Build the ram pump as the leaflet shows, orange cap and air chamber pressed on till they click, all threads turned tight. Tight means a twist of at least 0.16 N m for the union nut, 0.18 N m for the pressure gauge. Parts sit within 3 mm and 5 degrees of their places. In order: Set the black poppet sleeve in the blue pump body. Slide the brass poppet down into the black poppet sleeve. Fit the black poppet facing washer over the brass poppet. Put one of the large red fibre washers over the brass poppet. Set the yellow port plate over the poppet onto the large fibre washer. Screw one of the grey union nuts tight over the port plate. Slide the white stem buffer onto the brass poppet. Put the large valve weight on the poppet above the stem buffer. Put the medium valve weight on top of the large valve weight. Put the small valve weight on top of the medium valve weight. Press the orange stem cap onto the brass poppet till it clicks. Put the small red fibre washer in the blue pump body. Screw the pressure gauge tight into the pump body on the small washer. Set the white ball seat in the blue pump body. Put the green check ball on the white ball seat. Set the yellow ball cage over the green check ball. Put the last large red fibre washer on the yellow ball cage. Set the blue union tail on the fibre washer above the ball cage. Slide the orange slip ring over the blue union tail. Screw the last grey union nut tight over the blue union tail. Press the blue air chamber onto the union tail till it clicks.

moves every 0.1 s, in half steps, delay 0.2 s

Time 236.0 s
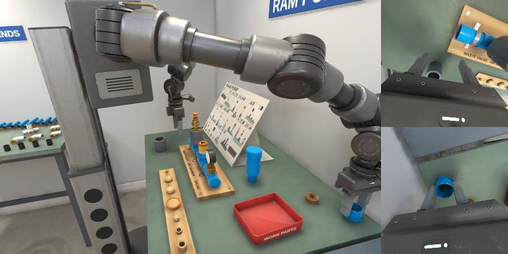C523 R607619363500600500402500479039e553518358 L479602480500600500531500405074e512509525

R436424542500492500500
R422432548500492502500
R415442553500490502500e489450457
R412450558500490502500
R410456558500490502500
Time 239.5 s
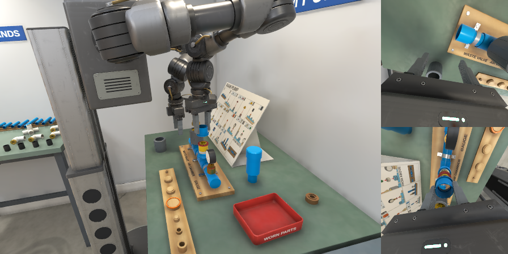C523 R506581429500600500418500443039e552486400 L479602480500600500531500405074e511509526

R524500513 L522500509 B488500494
R524500514 L522500511500498500500 B487500494
R527498516500498498500 L522500515500498500500 B486500493
R529498518 L525500516 B486500493
R531500518502496500500 L527500516500498500500 B485500493
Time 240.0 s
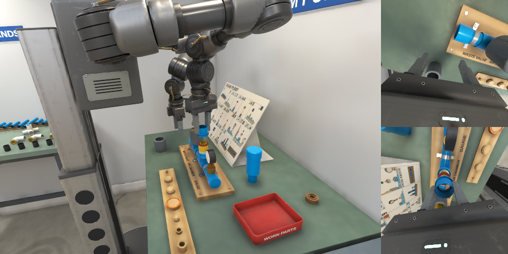C523 R507581429499600500417499444039e547486392 L480602479500600500530500405074e506507528

R533500517e499494492 L529500516500496500500 B484500492
R533500517500498500500 L529498516 B484500492
R533498519500498500500 L527498516500496498500 B484500492
R532500521500496500500 L525500516 B484500493
R532500521 L527500516500496500500 B484500492
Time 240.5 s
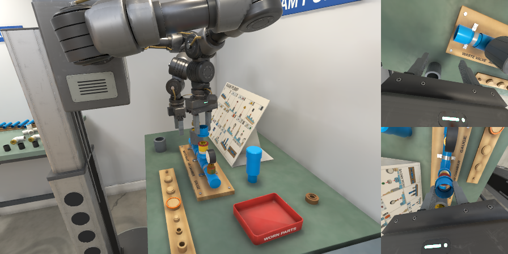C523 R507581428500600500417500444039e538484384 L480602479499600500529500404074e499505530

R531500520500496500500 L527500516 B485500493
R529500518 L525500516500496500500 B486500493
R527500516 L521500515 B487500494
R523500517500498498500 L518500513500498500500 B489500494
R521500515500496498500 L514500512500498500500 B490500495
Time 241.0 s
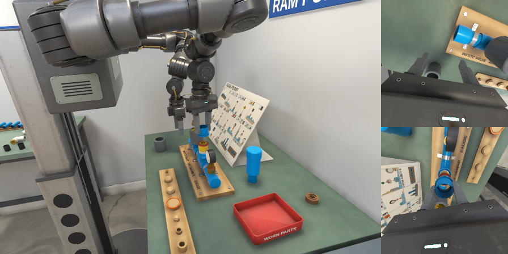C523 R507581428499600500417500444039e529485379 L480602479500600500530500405074e491504532

R516500514 L512500510 B492500496
R514500510500498500500 L510500511500496500500 B494500497
R509500509 L507500507 B495500498
R507500507 L505500505
R503500506500498500500
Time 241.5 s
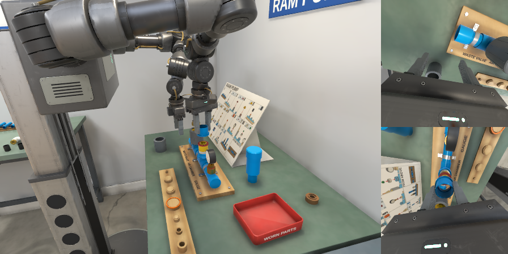C523 R507581429500600500418500443039e523485377 L480602480500600500531500405074e487503533

R501500504 L498500502
R500500502
hold
hold
R497518496
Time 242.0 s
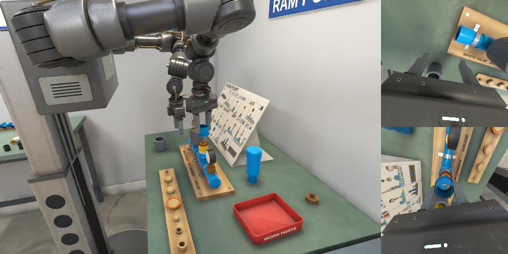C523 R507581430500600500418500443039e522485378 L480602480500600500531500405074e486503533

R495538493
R497540492
R500528498502500500500
R500518500
R498514498
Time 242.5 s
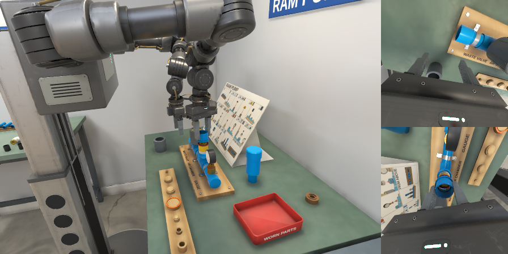C523 R507587429500600500418500443039e522489378 L480602480500600500531500405074e486503533

R498508498
hold
hold
hold
R500498500500500500514 L484498498500496500500
L465496495500488500500
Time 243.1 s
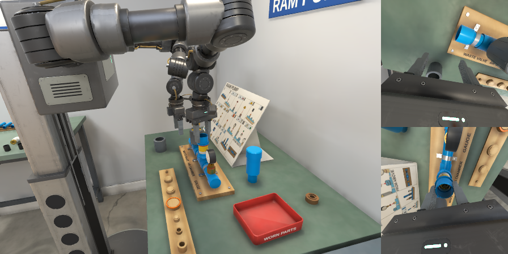C523 R507590429500600500418500442039e523492378 L480602480500600500531500405074e486503533

R500500500 L440496491500474498500
R500498500 L422498490500462500500
R500482500 L413504489500456500500
R498464498500500500511 L417514488500458500500
R492454489 L442520491500470500500
